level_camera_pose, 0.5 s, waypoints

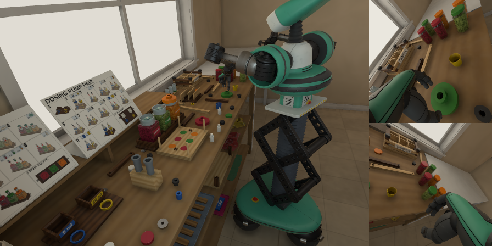R 526 462 1664, 1 100 0, -43 0 90, 32, tips 16 23 125, 23 70 126, 6 70 126, -10 40 66, -22 39 60. L 258 594 1574, 0 100 -1, 23 -1 -97, 61, tips 15 -9 124, 23 -85 125, 7 -85 126, -10 -40 66, -22 -39 60. Base. Camera 670, -5 48 87, 99 10 0
R631615666501600500457500590032t500500500i500500500m500500500r500500500l500500500 L565649644500600499523499403061t500500500i500500500m500500500r500500500l500500500 B500500500

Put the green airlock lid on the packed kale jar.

R631616666501600500457500590032l500500499 L566656646501600499523499403047t500492500i500508500m500508499
